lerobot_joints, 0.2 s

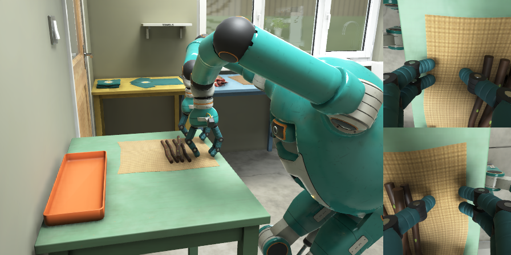R joints 132 86 -94 135 -76 78 74, 378 -210 827, -4 0 -100, -100 -1 4, 30, tips 0 -24 145, 12 23 146, -12 23 146. L joints 149 33 -104 107 -63 63 94, 381 -65 824, -4 0 -100, 100 1 -4, 31, tips 0 24 145, 12 -24 147, -12 -23 146. Torso joints 324. Base. Camera 623 912 1220, -19 -93 -30, -98 20 0
{"right_j1.pos": 131.7, "right_j2.pos": 86.1, "right_j3.pos": -94.4, "right_j4.pos": 135.3, "right_j5.pos": -76.5, "right_j6.pos": 78.1, "right_j7.pos": 73.8, "right_grip.pos": 24, "right_thumb_x.pos": 0.0, "right_thumb_y.pos": -24.2, "right_thumb_z.pos": 145.4, "right_index_x.pos": 11.5, "right_index_y.pos": 22.6, "right_index_z.pos": 146.5, "right_middle_x.pos": -11.5, "right_middle_y.pos": 22.8, "right_middle_z.pos": 146.5, "left_j1.pos": 149.5, "left_j2.pos": 32.6, "left_j3.pos": -103.6, "left_j4.pos": 106.9, "left_j5.pos": -62.8, "left_j6.pos": 62.8, "left_j7.pos": 93.9, "left_grip.pos": 24, "left_thumb_x.pos": 0.0, "left_thumb_y.pos": 24.5, "left_thumb_z.pos": 145.4, "left_index_x.pos": 11.5, "left_index_y.pos": -23.6, "left_index_z.pos": 146.7, "left_middle_x.pos": -11.5, "left_middle_y.pos": -23.0, "left_middle_z.pos": 146.2, "t1.pos": 323.6, "forward.pos": 0.0, "left.pos": 0.0, "turn_left.pos": 0.0}

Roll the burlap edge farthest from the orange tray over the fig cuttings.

{"right_j1.pos": 129.8, "right_j2.pos": 85.6, "right_j3.pos": -95.3, "right_j4.pos": 135.4, "right_j5.pos": -78.9, "right_j6.pos": 76.5, "right_j7.pos": 74.1, "right_grip.pos": 25, "right_thumb_x.pos": 0.0, "right_thumb_y.pos": -24.8, "right_thumb_z.pos": 145.3, "right_index_x.pos": 11.5, "right_index_y.pos": 23.3, "right_index_z.pos": 146.4, "right_middle_x.pos": -11.5, "right_middle_y.pos": 23.6, "right_middle_z.pos": 146.4, "left_j1.pos": 148.5, "left_j2.pos": 31.6, "left_j3.pos": -104.8, "left_j4.pos": 106.8, "left_j5.pos": -64.0, "left_j6.pos": 61.2, "left_j7.pos": 94.3, "left_grip.pos": 24, "left_thumb_x.pos": 0.0, "left_thumb_y.pos": 23.8, "left_thumb_z.pos": 145.4, "left_index_x.pos": 11.5, "left_index_y.pos": -23.7, "left_index_z.pos": 146.6, "left_middle_x.pos": -11.5, "left_middle_y.pos": -23.1, "left_middle_z.pos": 146.1, "t1.pos": 324.3, "forward.pos": 0.0, "left.pos": 0.0, "turn_left.pos": 0.0}
